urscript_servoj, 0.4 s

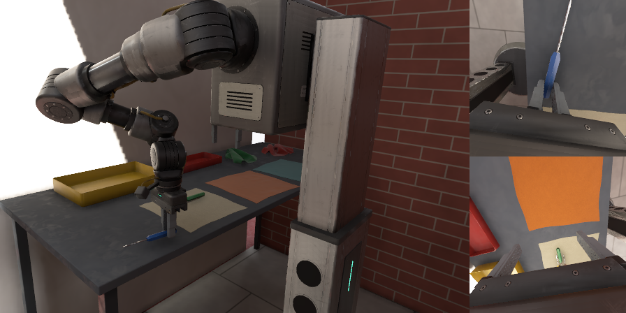R joints 101 32 -117 123 -67 -4 89, 428 -221 183, 0 0 -100, -100 0 0, 110. L joints 71 22 -128 136 -68 -44 102, 243 209 31, 0 -1 -100, 99 -16 0, 16. Torso joints 804. Base. Camera -392 718 448, 62 -75 -25, -76 -64 4
servoj([1.7543, 0.5541, -2.0377, 2.1535, -1.1752, -0.0701, 1.5509]) # right
rq_move(0) # right
servoj([1.2450, 0.3802, -2.2398, 2.3672, -1.1907, -0.7716, 1.7776]) # left
rq_move(218) # left
set_torso([0.804])
set_base([0.000, 0.000, 0.0000])

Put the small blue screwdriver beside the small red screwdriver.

servoj([1.7541, 0.5526, -2.0375, 2.1529, -1.1754, -0.0700, 1.5518]) # right
servoj([1.3704, 0.2228, -2.1841, 2.3687, -1.2141, -0.6000, 1.9591]) # left
rq_move(229) # left
set_base([0.000, 0.000, -0.0004])
